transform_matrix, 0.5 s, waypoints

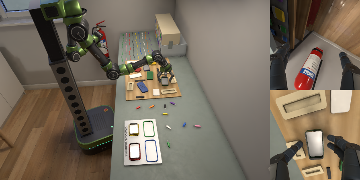R 626 -374 912, 0 0 -100, -90 44 0, 64, tips 0 -41 145, 12 40 147, -12 40 147. L 282 427 865, 33 34 -88, -94 6 -33, 126, tips 0 75 145, 12 -74 147, -12 -74 147. Base. Camera 21 -1331 1813, 25 70 -67, 92 -38 -6
right matrix: -0.435 -0.900 0.003 0.626 -0.900 0.435 0.001 -0.374 -0.002 -0.002 -1.000 0.912; gripper: 0.064; thumb: 0.000 -0.041 0.145; index: 0.012 0.040 0.147; middle: -0.012 0.040 0.147
left matrix: 0.061 -0.941 0.333 0.282 -0.937 0.061 0.344 0.427 -0.344 -0.333 -0.878 0.865; gripper: 0.126; thumb: 0.000 0.075 0.145; index: 0.012 -0.074 0.147; middle: -0.012 -0.074 0.147
base: 0.000 0.000 0.000

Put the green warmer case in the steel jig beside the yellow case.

right matrix: -0.446 -0.895 0.004 0.625 -0.895 0.446 0.008 -0.374 -0.009 0.000 -1.000 0.890; gripper: 0.065; thumb: 0.000 -0.042 0.145; index: 0.012 0.041 0.147; middle: -0.012 0.041 0.147
left matrix: 0.061 -0.941 0.334 0.282 -0.937 0.061 0.344 0.427 -0.344 -0.334 -0.878 0.865
